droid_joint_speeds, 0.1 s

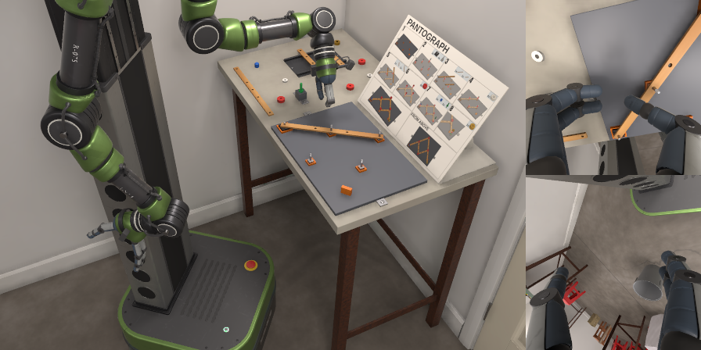R joints -14 -29 63 11 -105 14, -82 -238 718, -52 -11 -85, 85 -6 -52, 126, tips 0 -75 146, 12 74 147, -12 74 147. L joints 37 -12 99 42 -94 76, 360 332 869, 6 -1 -100, 41 -91 4, 27, tips 0 22 129, 12 -22 130, -12 -21 130. Torso joints 779. Base. Camera 608 -1019 1869, -23 69 -69, 96 29 -4

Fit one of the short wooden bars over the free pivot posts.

[0.00, 0.00, 0.00, 0.00, 0.00, 0.00, 0.00, 0.000, 0.000, 0.000, 0.000, 0.000, 0.000, 0.000, 0.000, 0.000, 0.71, 0.23, -0.23, 0.06, 0.36, 0.51, 0.79, 0.000, 0.000, 0.000, 0.000, 0.000, 0.000, 0.000, 0.000, 0.000, 0.000, 0.000, 0.000, 0.00]
